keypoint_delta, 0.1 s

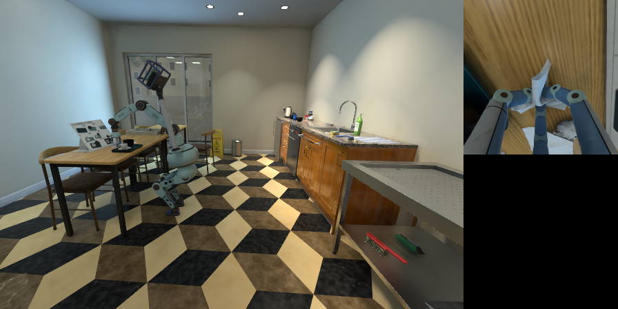R -1199 482 1986, 0 100 0, -64 0 77, 2, tips 0 -9 143, 8 4 142, -8 4 142. Base. Camera 493, 1 27 96, 100 -2 0

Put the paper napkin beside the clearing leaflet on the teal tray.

R500496500497500503503500497t500509496i487493492m513493492 B500500500
